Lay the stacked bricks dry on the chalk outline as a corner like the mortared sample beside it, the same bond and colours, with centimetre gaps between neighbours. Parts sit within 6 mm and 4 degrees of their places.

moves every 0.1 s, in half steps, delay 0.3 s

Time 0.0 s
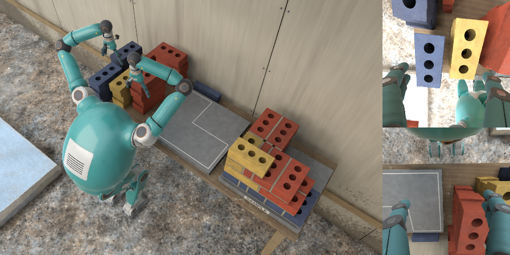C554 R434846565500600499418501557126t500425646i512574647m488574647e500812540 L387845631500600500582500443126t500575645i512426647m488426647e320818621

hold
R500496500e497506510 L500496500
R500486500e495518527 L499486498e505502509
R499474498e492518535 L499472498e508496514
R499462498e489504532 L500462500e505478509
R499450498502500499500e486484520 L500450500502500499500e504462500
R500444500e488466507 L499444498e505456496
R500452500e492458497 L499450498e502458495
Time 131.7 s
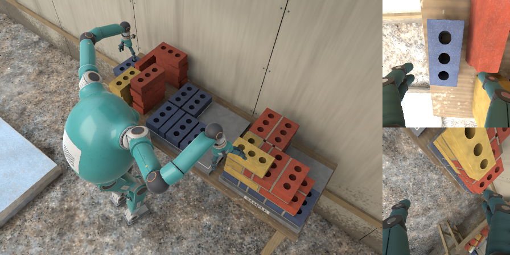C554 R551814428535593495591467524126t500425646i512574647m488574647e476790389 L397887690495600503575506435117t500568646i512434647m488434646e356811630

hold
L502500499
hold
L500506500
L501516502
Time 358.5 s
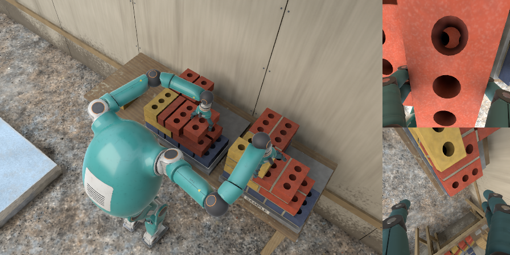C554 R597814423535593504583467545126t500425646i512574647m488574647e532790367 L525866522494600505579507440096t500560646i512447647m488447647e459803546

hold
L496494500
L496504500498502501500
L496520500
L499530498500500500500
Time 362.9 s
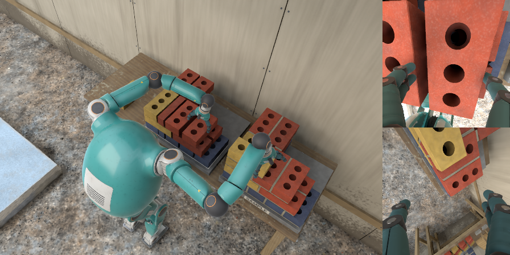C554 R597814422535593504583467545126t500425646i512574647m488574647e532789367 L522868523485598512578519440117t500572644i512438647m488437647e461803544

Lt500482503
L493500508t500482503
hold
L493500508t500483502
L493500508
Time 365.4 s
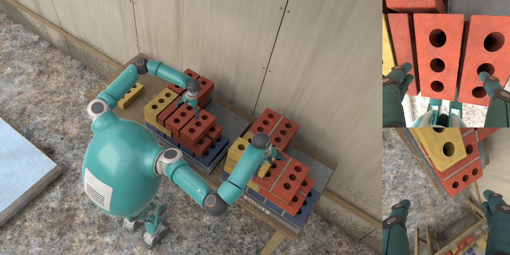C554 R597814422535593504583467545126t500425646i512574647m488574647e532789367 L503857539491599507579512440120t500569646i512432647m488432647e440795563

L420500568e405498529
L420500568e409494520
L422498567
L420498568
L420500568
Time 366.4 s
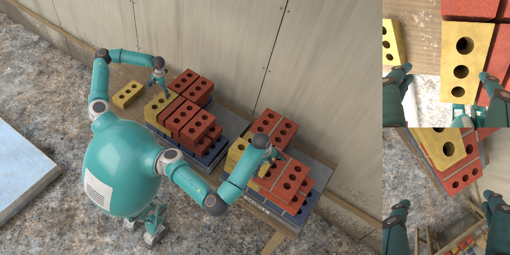C554 R597814422535593504583467545126t500425646i512574647m488574647e532790367 L459857577495600504580506440120t500569646i512432647m488432647e388797578

L423518564
L425532563
L431550558
L436562555
L438568554
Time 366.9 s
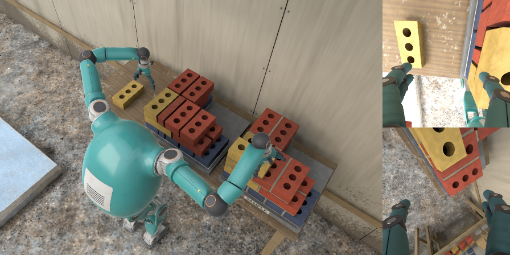C554 R597814422535593504583467545126t500425646i512574647m488574647e532790367 L437859595495600504580506440120t500569646i512432647m488432647e368797573

L437568553
L437568553
L437568553
L439568552
L447572545e503520505
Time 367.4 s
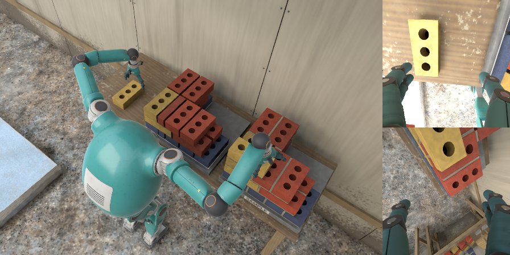C554 R597814422535593504583467545126t500425646i512574647m488574647e532790367 L419875610495600503580506440120t500569646i512432647m488432647e359802571

L457576535503498501500e508520507
L473562523
L489540510
L498520501
hold
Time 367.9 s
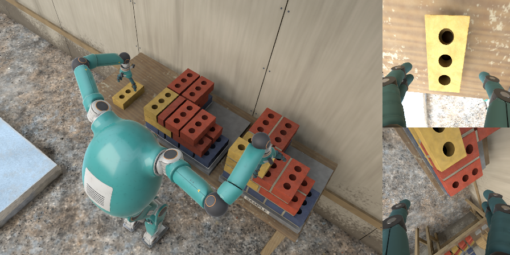C554 R597814422536593504583467545126t500425646i512574647m488574647e532790367 L404895623495600503580506441120t500569646i512432647m488432647e359808572

hold
hold
L501500502
hold
L502506499
L503514501500502500500
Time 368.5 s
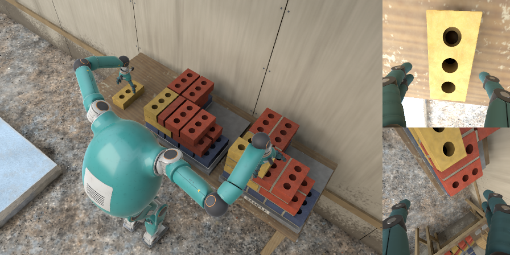C554 R597814422536593504583467545126t500425646i512574647m488574647e532790367 L402901624494600504581507441120t500569646i512432647m488432647e359811573

L503530501
L501548502
L500560500
L500564500
L500554500
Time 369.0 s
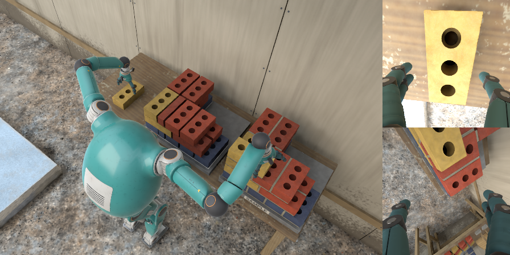C554 R597814422536593504583467545126t500425646i512574647m488574647e532790367 L403904624494600504580507441120t500569646i512432647m488432647e361812573

L500536500
L500518500
L500506500
hold
hold
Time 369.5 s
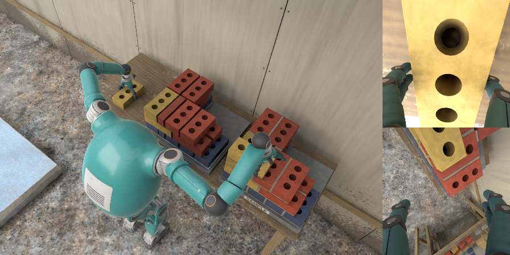C554 R597814422536593504583467545126t500425646i512574647m488574647e532790367 L403919624494600504580507441120t500569646i512432647m488432647e364820575

hold
hold
L500500500
L501502502
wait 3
Lt500495500i500504500m500504500
hold
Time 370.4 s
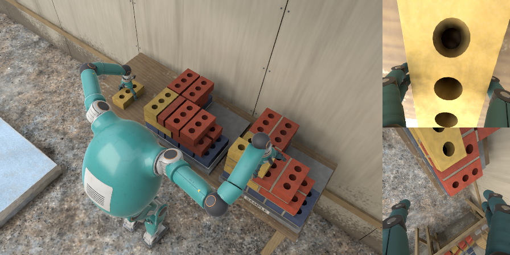C554 R597814422536593504583467545126t500425646i512574647m488574647e532790367 L403920624494600504580507441116t500567646i512434647m488434647e365821575

Lt500495500m500504500
Li500504500m500504500
Lt500503500m500504500
Li500504500
Li500503500m500504500
Li500503500m500504500
Li500503500
Li500504500m500504500
Lm500504500
Li500504500
Li500504500m500504500
Lm500504500
Li500504500m500504500
Li500504500m500499500
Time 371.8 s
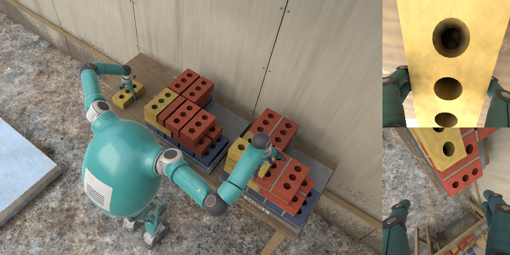C554 R597814422536593504583467545126t500425646i512574647m488574647e532790367 L403920624494600504580507441105t500568646i512445647m488446647e365821575

Lt500498500i500499500m500499500
Lt500481501i500508500m500510500
Lt500467501i500519500m500521499
Lt500459499i500530498m500530498
L498496501i500530498m500530498
L498492501t500461498i500532497m500532497
L498488501
L498484501
L497480504499500498500
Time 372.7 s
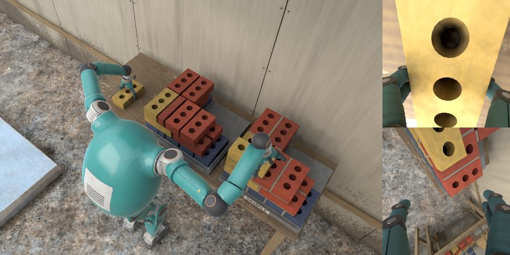C554 R597814422535593504583467545126t500425646i512574647m488574647e532790367 L403920624494600504580507441096t500561646i512447647m488448647e365821575

L497476504
L502472504t500460497i500530497m500531497
L505470502
L504468500
L502454499
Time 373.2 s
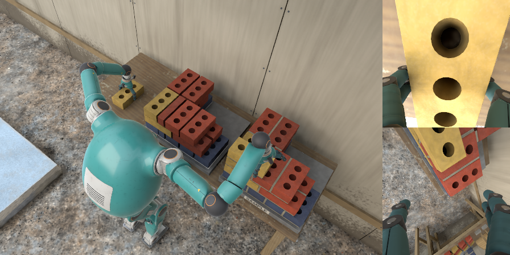C554 R596814423536593504583467545126t500425646i512574647m488574647e532790367 L402919624494600503580507440096t500561646i512447647m488448647e364820575

L502448499
L502448499
L500448496
L502440499
L502438499
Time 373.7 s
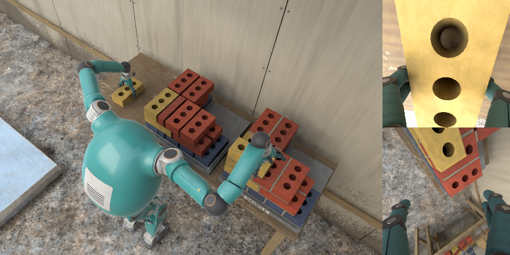C554 R596813423536593504583466545126t500425646i512574647m488574647e532790367 L403912625495600504580507440096t500560646i512447647m488447647e363817574

L501438497
L501438497
L502438499
L502438499e495472494
L501440497
